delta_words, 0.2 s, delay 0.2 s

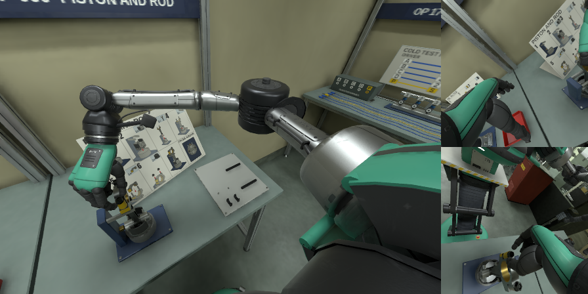R -237 346 214, 1 100 1, -13 1 -99, 10, tips 15 29 124, 15 65 125, 7 43 74, -10 40 66, -22 39 60. L -436 268 91, 0 100 0, 54 0 -84, 96, tips 15 12 123, 21 -106 124, 4 -106 125, -13 -107 122, -28 -104 102. Base. Camera 581, 1 65 76, 100 -2 0

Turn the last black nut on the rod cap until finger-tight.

R left 1 down 2 tipaway 0 close 8t500505500i501493500m500500500r500500500l500500500 L right 0
